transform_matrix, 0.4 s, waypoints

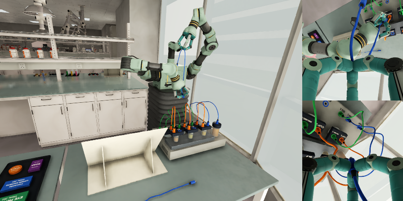R 410 -109 344, -5 54 -84, -7 84 55, 8, tips 0 -12 132, 10 6 132, -11 7 132. L 372 -128 665, 3 -42 -91, -8 90 -42, 0, tips 0 8 133, 6 -4 133, -6 -4 133. Base. Camera 1250 -737 658, -86 39 -33, 40 92 4
right matrix: -0.997 -0.069 -0.047 0.410 -0.083 0.836 0.543 -0.109 0.001 0.545 -0.838 0.344; gripper: 0.008; thumb: 0.000 -0.012 0.132; index: 0.010 0.006 0.132; middle: -0.011 0.007 0.132
left matrix: -0.997 -0.077 0.031 0.372 -0.083 0.904 -0.419 -0.128 0.004 -0.420 -0.907 0.665; gripper: 0.000; thumb: 0.000 0.008 0.133; index: 0.006 -0.004 0.133; middle: -0.006 -0.004 0.133
base: 0.000 0.000 0.000

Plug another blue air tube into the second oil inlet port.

right matrix: -0.997 -0.070 -0.043 0.407 -0.082 0.838 0.540 -0.107 -0.001 0.542 -0.841 0.345; gripper: 0.000; thumb: 0.000 0.002 0.121; index: -0.009 -0.008 0.112; middle: 0.012 0.002 0.116
left matrix: -0.997 -0.076 0.034 0.368 -0.083 0.903 -0.422 -0.125 0.001 -0.423 -0.906 0.666; gripper: 0.014; thumb: 0.000 -0.009 0.119; index: -0.016 0.009 0.110; middle: 0.015 0.009 0.110
base: -0.001 0.001 0.000
